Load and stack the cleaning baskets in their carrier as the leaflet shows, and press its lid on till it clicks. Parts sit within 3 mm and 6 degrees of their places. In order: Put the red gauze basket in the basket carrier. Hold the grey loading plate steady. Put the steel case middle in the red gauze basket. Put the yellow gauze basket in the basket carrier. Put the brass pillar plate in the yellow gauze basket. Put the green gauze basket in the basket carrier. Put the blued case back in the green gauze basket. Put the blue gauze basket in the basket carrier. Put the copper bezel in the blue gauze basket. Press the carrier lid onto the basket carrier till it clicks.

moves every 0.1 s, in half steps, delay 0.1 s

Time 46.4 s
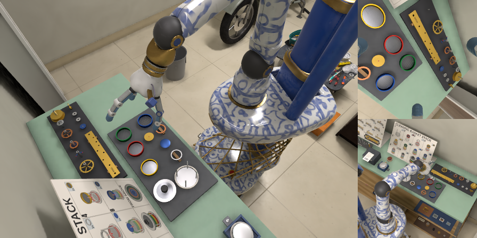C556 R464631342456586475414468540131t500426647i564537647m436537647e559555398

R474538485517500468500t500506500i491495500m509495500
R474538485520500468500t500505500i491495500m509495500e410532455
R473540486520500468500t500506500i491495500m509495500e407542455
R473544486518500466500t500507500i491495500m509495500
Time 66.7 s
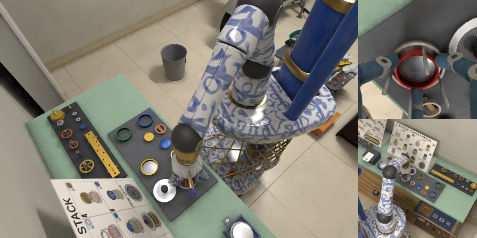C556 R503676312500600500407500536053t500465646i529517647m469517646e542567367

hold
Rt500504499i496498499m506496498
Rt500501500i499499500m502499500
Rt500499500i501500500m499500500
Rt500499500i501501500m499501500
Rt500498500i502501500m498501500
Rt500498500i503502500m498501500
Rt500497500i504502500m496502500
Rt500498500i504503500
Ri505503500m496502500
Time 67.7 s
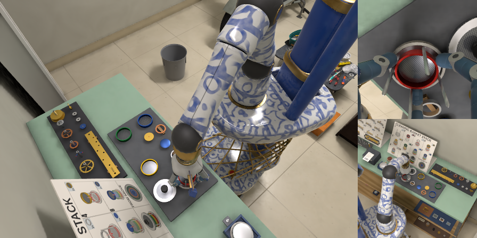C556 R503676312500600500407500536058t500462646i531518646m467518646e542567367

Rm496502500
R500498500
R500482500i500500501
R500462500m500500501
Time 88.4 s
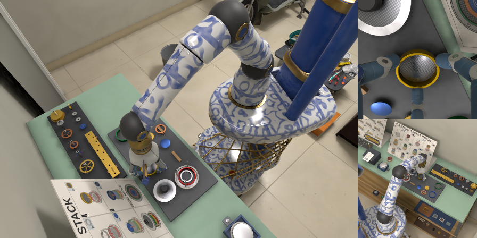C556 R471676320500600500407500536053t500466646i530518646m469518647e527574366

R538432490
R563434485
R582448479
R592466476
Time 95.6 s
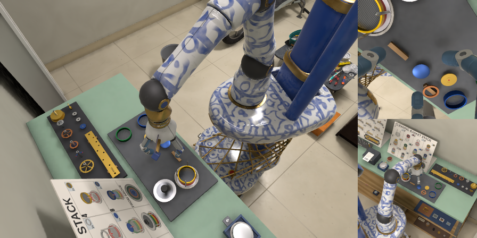C556 R483662334500600500420500560071t500450647i534520642m464521644e540563378

R467514533500516500500t500511493i496498494m504498494
R470514533500516500500t500512489i497499496m503498495
R469516534499514502500t500511488
R469516534501512503500t500507498i497498498m504497497
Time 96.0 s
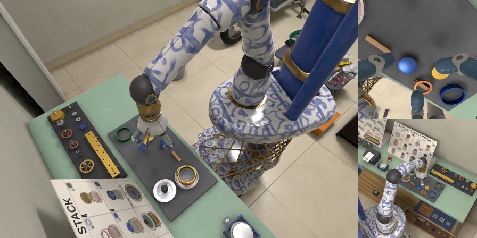C556 R477665340501600500426501567053t500462640i528516634m471517635e537564378

R469516534502512501500t500498502i500499500m501500499
R470518530500510500500t500500499i501500500
R472518530500508500500t500501497i499500500m501500500
R477516526500506500500t500503498i496498498m504498498
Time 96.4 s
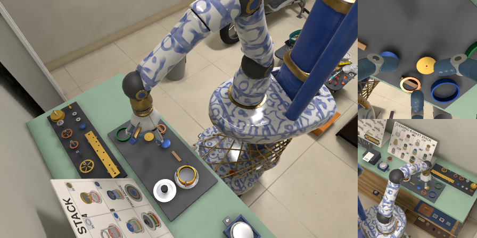C556 R470668347500600500432500573048t500466637i527515633m473516633e533565378

R487510515500504500500t500501498i501500500m499500500
hold
hold
Rt500500499
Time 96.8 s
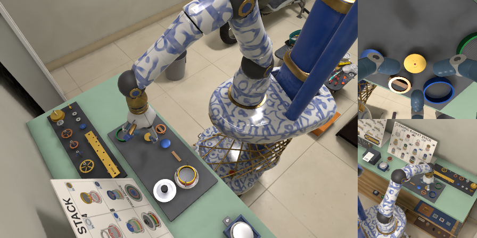C556 R467671350500600500434500575045t500468634i526515632m474515632e531566378

R499502502
R499518502500504500500
R499536502500508500500
R499542502
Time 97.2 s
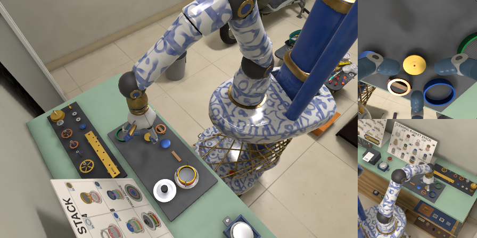C556 R467673350500600500436500577047t500468633i528515632m473516632e530567378

R501538503
R502522501
hold
R500500500
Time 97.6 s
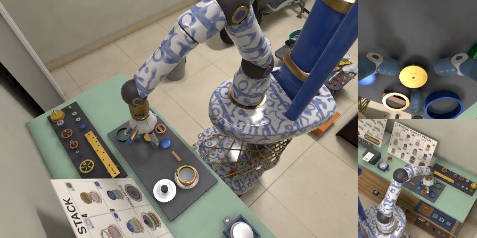C556 R467680351500600500437500578047t500468633i528515632m473516632e528569376

hold
Rt500502500i498499500m502499500
Rt500508500i493496500m507496500
Rt500511500i490494500m510494500
Rt500506500i491495500m509495500
Rt500499500i495498500m500501500
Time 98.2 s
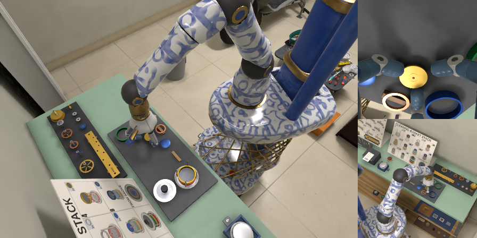C556 R467680351500600500437500578034t500475633i522512633m478513633e528569376

Rt500500498i499500499m501498498
Rt500503498i498499498m504497497
Rt500502499m503498498
R501496498i499499499
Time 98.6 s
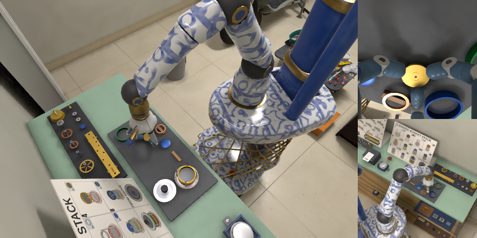C556 R467680351500600500437500578030t500476632i518510632m480512632e528569376

R506478495500498500500
R515460486500496500500
R536454462500486500500
R556456437500476500500
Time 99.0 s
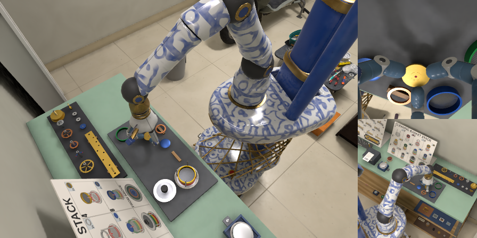C556 R468676349500600500436500577030t500476632i518510632m480512632e530567377

R568462426500470500500
R572468423500466500500
R574476420500464500500
R573480419501464498500
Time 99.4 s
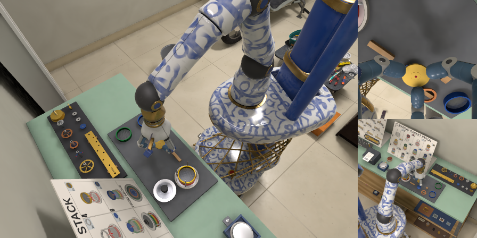C556 R482667335499600500421500562030t500476632i518510632m480512632e539564377

R572486421501466498500
R568490426498472499500
R555494441498480499500
R538496458498488499500
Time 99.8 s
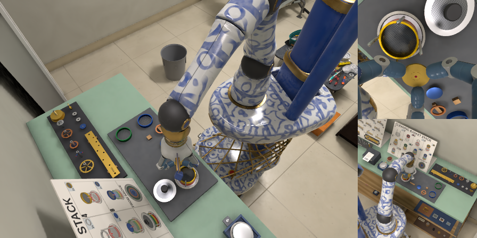C556 R499664316499600500408500539030t500476632i518510632m480512632e544563372

R519498479
hold
R501500498
R500500500
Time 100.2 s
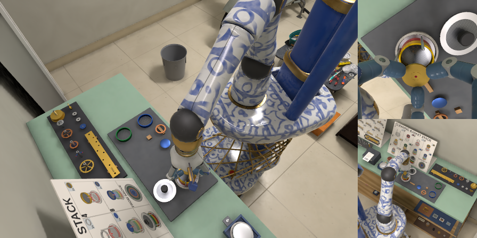C556 R502664313500600500407500536030t500476632i518510632m480512632e545563372

R500502500
R499510502
R497518501
R498520499
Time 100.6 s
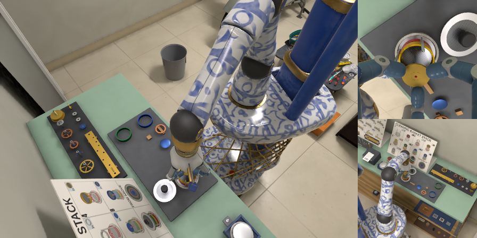C556 R502665313500600500407500536030t500476632i518510632m480512632e545564371

R498516499
R500520500
R500524500
R500526500i498500499m502498499
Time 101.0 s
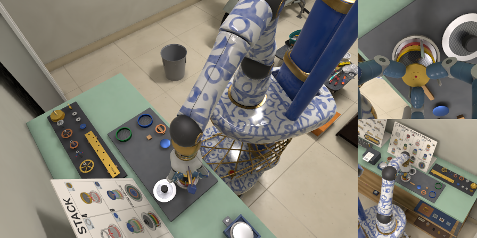C556 R502670312500600500407500536030t500476632i518510632m480512632e543565370

R500524500
R500514500
hold
hold
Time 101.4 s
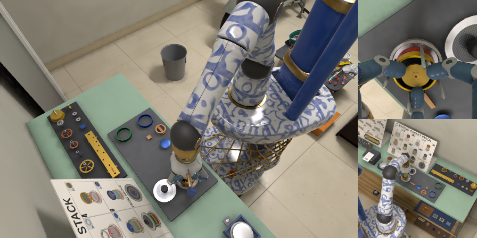C556 R502674312500600500407500536030t500476632i518511632m480512632e542566368

Rm502499499
Rt500501500i499500500m501500500
Rt500499500i501500500m499500500
Rt500498500i501501500m499501500
Rt500497500i502501500m498501500
Rt500493500i508504500m494503500
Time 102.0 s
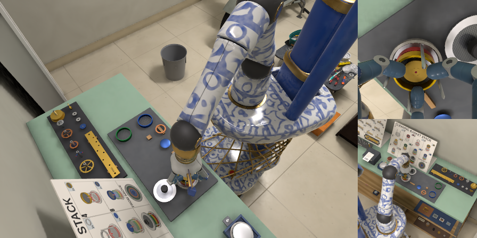C556 R502674312500600500407500536031t500475632i518511632m479512632e542566368

Ri508504500m494503500
hold
Rt500499500
hold
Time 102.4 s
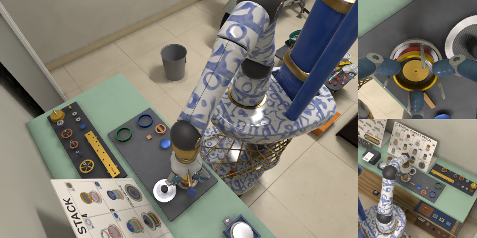C556 R502674312500600500407500536045t500468632i526515632m474515632e542566368

R499496502
R499484502
R500468500
R502454501
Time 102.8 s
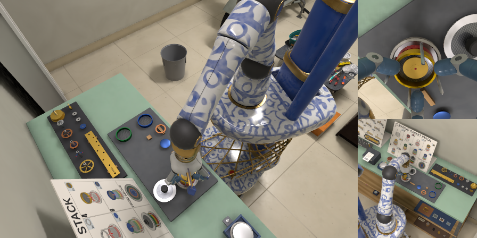C556 R502671312500600500407500536046t500468632i527515632m473516632e542566368

R502446501
R500448500
R500456500
R500476500
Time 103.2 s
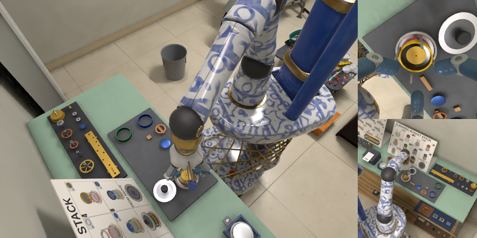C556 R502661312500600499407500536046t500468632i527515632m473516632e545563372

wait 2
R500500500
Ri501501501
Rt500495506i506504506m494503506
Rt500480514i519511514m481511514
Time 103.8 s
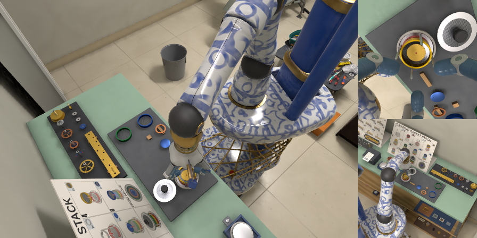C556 R502659312500600499407500536047t500468632i527515632m473516632e546563373

Rt500462514i529517514m471517514
Rt500461507i533519508m467519508
Rt500474501
Rt500486498i515509498m485509498
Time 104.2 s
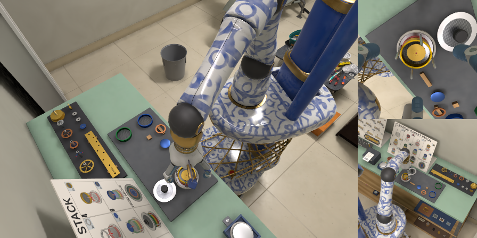C556 R502659312500600500407500536115t500432649i556532648m444532648e546563373

hold
Ri504502499
Rt500499500
R498498503t500505500i497498500m503498500
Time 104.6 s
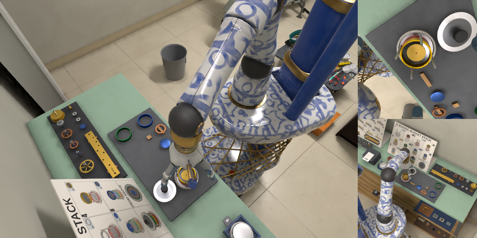C556 R502659312500600500407500536142t500418647i571541647m430541646e546563373

R486492510t500513500i492495500m508495500
R471488521i490494500m511494500
R448494537t500509500i490494500m510494500
R430504549t500506500i490494500m510494500
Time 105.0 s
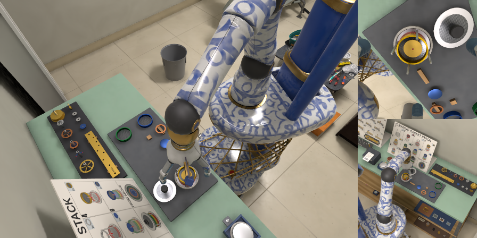C556 R499658314500600500407500536128t500429647i563536647m437536647e545562374

R420514556t500505500i490494500m510494500
R420518559t500505500i490494500m510494500
R421522558t500506500i490494500m510494500
R419522558502500501500t500507500i496498500m504498500
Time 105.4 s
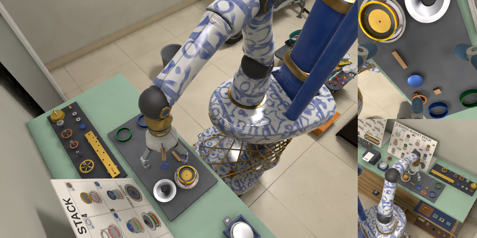C556 R481660327500600499407501536101t500437647i549528647m451528647e537565376

R419522558t500508500i496498500m504498500
R420520559t500508500i497499500
R420518559t500499500i496498500m504498500
R421516558t500501499i491495499m509495499
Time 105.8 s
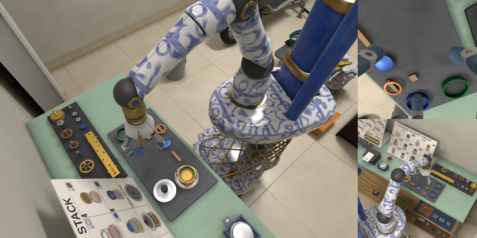C556 R464665339501600500407500536087t500447647i544526647m456526647e527569376

R423514556t500501500i499500500m500499500
R428512552t500504500i502501500m498501500
R442506542t500504500
R461502529
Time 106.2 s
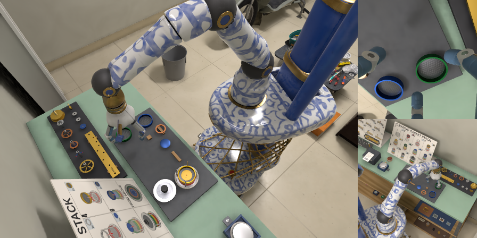C556 R450668349501600500407501536083t500448647i541524647m458524647e519574378

R480500515t500501500
hold
hold
hold
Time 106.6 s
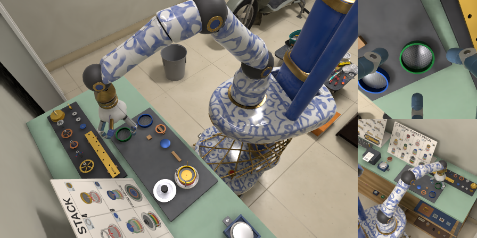C556 R444668353500600500407500536083t500450647i543525647m457525646e516576379

R500506500t500505500i496497500m504498500
R500512500
R500516500t500505500i496498500m504498500
R500516500
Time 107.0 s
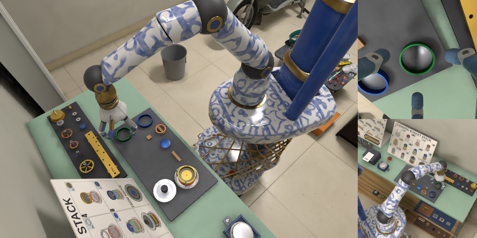C556 R444669353500600500407500536077t500453647i541523647m459523647e515576379

R499516502t500506499i493496499m507496499
R499518502t500501500i499499500m501499500
R500526500t500505499i494497499m506497499
R500528500t500499500i501501500m499501500
